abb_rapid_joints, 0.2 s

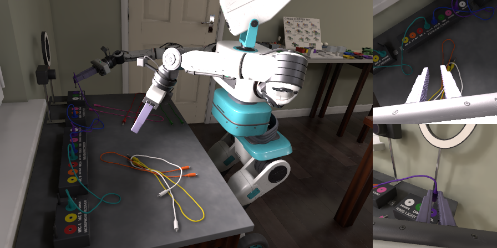R joints 70 56 -76 46 -29 33 -75, 741 -481 839, 88 33 -35, 35 -94 -1, 13. L joints 133 47 -125 105 -74 60 27, 535 202 921, 39 -17 -91, -42 -91 -1, 30. Torso joints 215. Base. Camera 668 994 1370, -31 -82 -47, -95 31 9
T_ROB_R: MoveAbsJ [70.4,56.5,-76.2,46.0,-29.2,32.7,-74.6], vmax, fine, tool0;
T_ROB_R: g_MoveTo 12.6;
T_ROB_L: MoveAbsJ [133.2,46.9,-124.6,105.3,-74.3,60.0,26.6], vmax, fine, tool0;
T_ROB_L: g_MoveTo 29.6;
Set_torso [214.8];
Set_base [0.0,0.0,0.0];

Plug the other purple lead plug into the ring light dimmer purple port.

T_ROB_R: MoveAbsJ [68.3,54.2,-74.2,42.4,-27.9,33.7,-78.0], vmax, fine, tool0;
T_ROB_R: g_MoveTo 0.0;
Set_base [0.1,0.0,0.0];
